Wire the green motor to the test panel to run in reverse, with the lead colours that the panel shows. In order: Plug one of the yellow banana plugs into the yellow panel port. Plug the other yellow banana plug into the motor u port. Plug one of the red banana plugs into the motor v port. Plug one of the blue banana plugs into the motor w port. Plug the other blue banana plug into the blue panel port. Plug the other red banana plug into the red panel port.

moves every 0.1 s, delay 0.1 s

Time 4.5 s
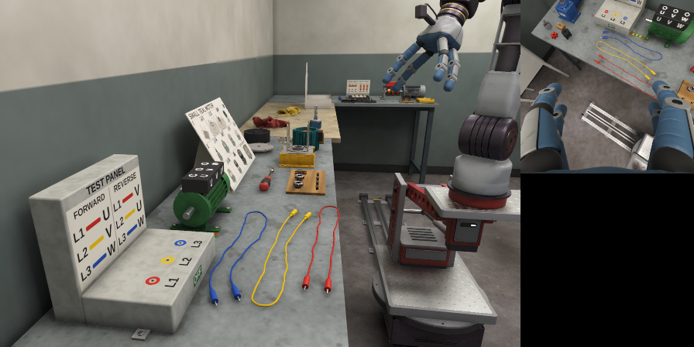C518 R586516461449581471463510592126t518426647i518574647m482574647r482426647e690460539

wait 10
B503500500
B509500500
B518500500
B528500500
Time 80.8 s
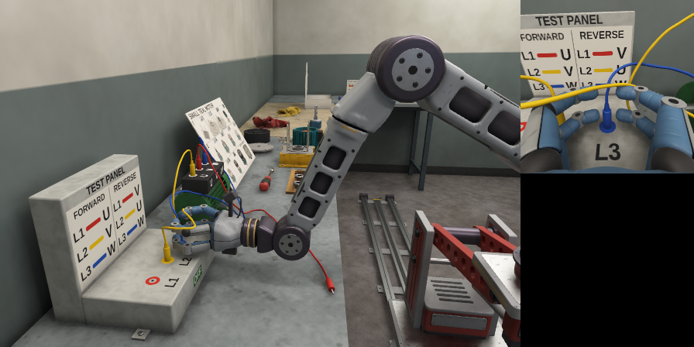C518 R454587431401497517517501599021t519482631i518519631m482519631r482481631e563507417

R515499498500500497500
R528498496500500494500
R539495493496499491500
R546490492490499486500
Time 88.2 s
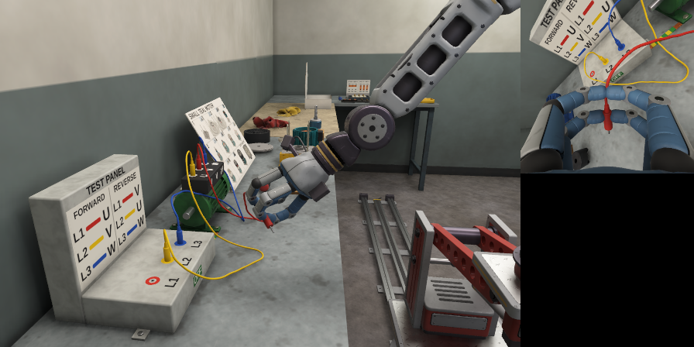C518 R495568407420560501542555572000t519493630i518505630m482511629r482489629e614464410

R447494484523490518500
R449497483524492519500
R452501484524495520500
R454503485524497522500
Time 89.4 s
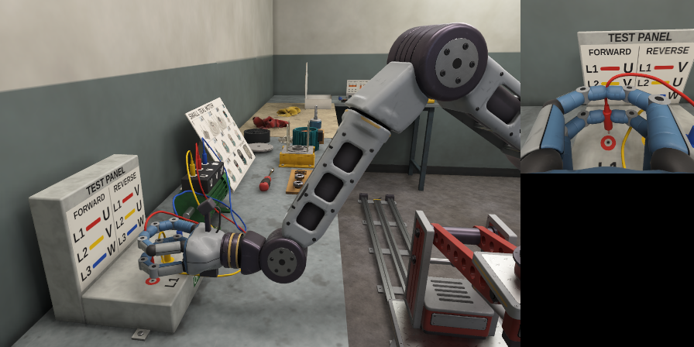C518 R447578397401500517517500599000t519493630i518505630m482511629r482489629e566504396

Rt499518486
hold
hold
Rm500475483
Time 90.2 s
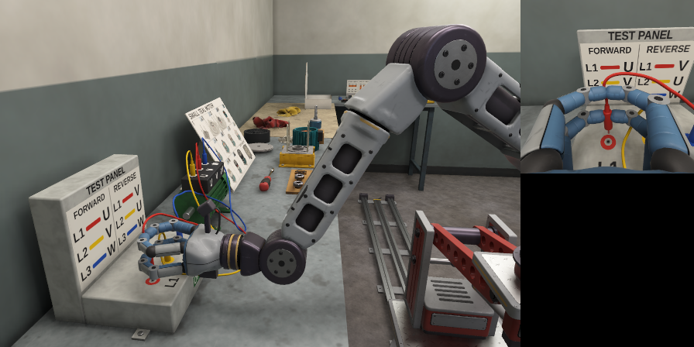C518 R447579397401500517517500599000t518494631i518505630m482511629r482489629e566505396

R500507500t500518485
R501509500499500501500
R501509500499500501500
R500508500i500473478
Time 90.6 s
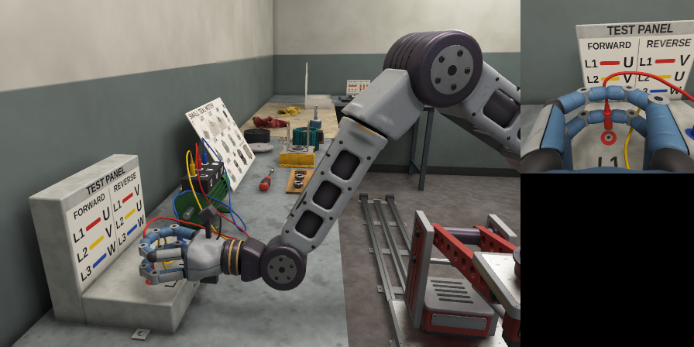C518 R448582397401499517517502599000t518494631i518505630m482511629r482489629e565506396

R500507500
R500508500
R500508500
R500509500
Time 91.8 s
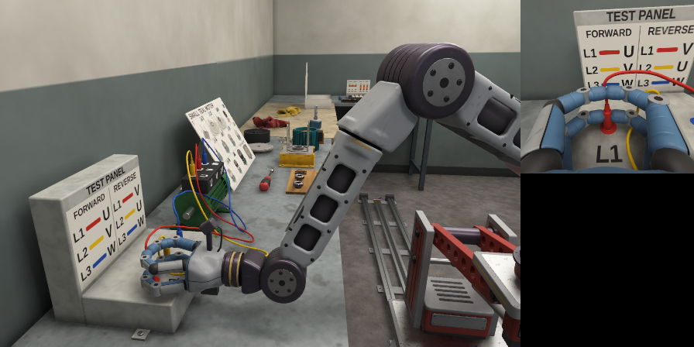C518 R448587397401499517517502599000t518494631i518505630m482511629r482489629e562510395

Rt500489500i500513500m500507501r500493501
Rt500488501i500515501m500508501r500492501
Rt500489502i500513502m500508502r500493502
Rt500496501i500506501m500507502r500496501
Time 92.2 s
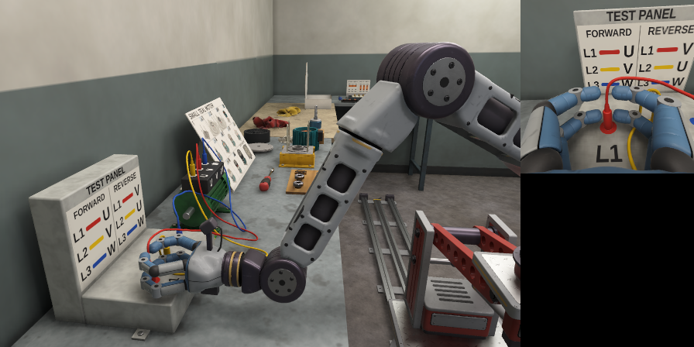C518 R448587397401499517517502599017t518483630i518516630m482516630r482483630e562510395

Ri500501500r500499500
Rt500501500i500499500
Rm500501500r500501500
Rt500499500i500501500m500502500r500499500
R504499500500500499500t500495500i500505500m500506500r500495500
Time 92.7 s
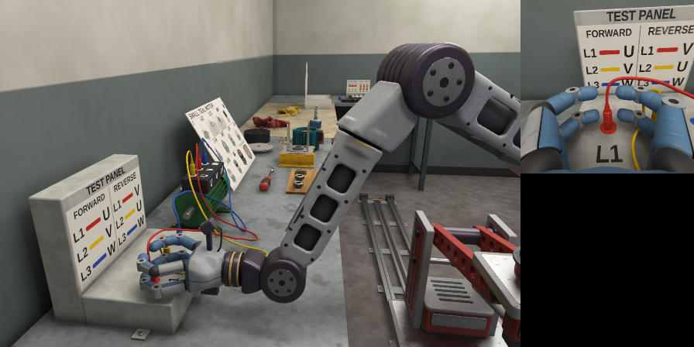C518 R448587397401499517517502599022t518481631i518519630m482521631r482481631e562510395

R510498499500500498500t500492500i500509500m500510499r500492500
R521495497501499496500t500490500i500511500m500513499r500489500
R530491495502500492500t500491501i500510501m500514500r500490501
R533484494503504485500m500509501
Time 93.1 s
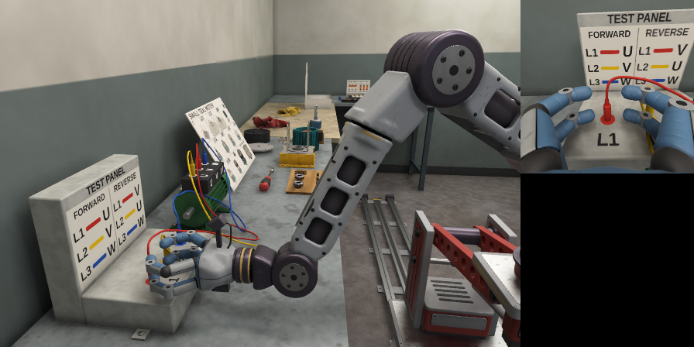C518 R454586396401504516516500599040t518472631i518528631m482532630r482472631e565506395

R531478494503507478500m500500501
R527469495502508477500m500496501
R523462496500508480500
R522461497496505481500
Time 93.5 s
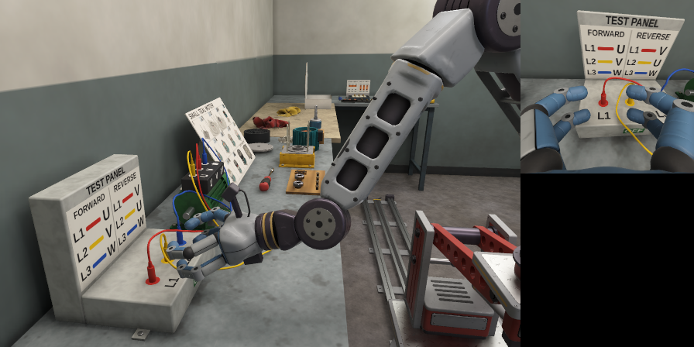C518 R467576394408531526524491597049t518467632i518532631m482535632r482467632e581487393

R523464497491500481500
R524472497489496484500
R524481496489494489500
R520489497493496494500
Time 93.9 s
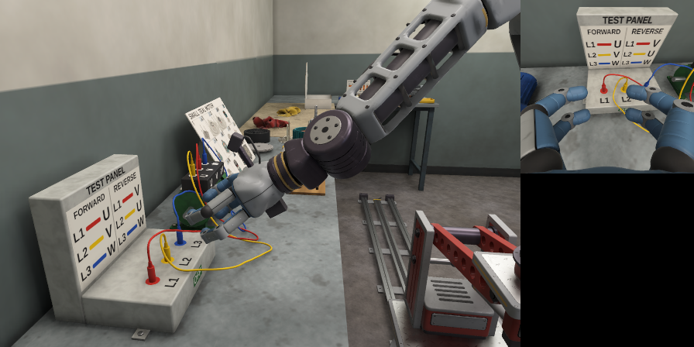C518 R477563392418554519521498598049t518467632i518533631m482533632r482467632e599473398

R514492499497498498500
R507497499
R502499500
hold
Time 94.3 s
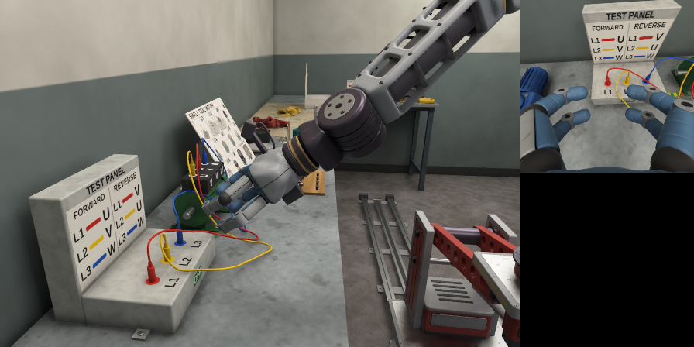C518 R482560391420558514518502598049t518467632i518533631m482533632r482467632e607468400

hold
hold
hold
hold
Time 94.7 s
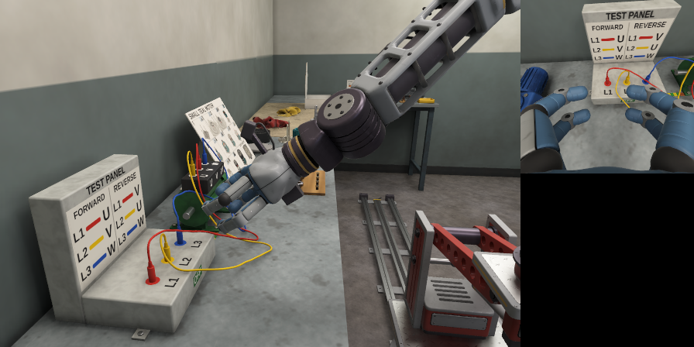C518 R482560391420558514518502598049t518467632i518533631m482533632r482467632e607468400

hold
hold
hold
hold
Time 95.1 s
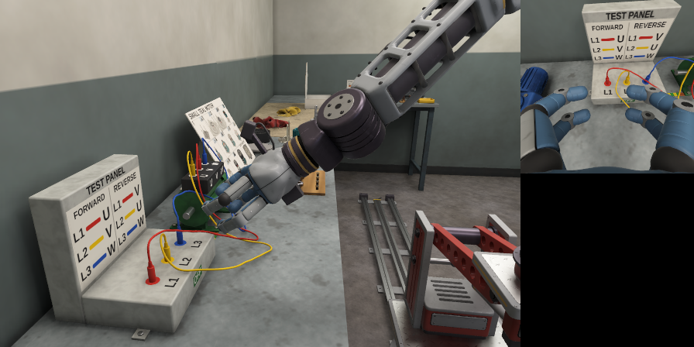C518 R482560391420558514518502598049t518467632i518533631m482533632r482467632e607468400

done
